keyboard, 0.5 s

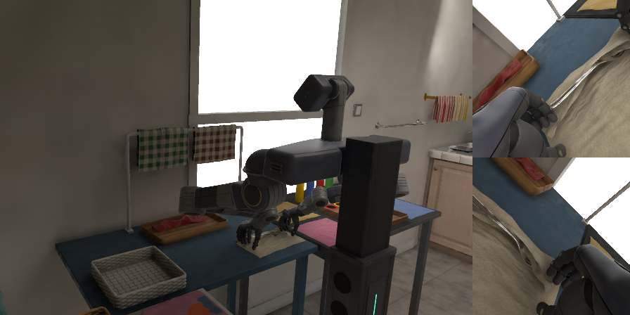R 262 683 1591, -7 99 9, -72 -11 68, 37, tips 15 22 124, 21 78 125, 4 71 125, -13 72 122, -28 74 109. L 89 683 1449, -6 99 9, 45 11 -89, 33, tips 15 -23 124, 21 -71 125, 4 -71 125, -12 -71 121, -28 -73 109. Base. Camera 706, 1 22 98, 100 -4 0

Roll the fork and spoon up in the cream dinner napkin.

R> d13 r3 s20 k3 l2 z6 thumb 1 -2 0 index 1 -2 1 middle 0 3 0 ring 0 4 0 little 0 3 0 L> d15 r4 s19 k2 l2 z9 thumb 0 3 0 index 0 -2 0 middle 0 -2 0 ring 0 -2 0 little 0 -3 0
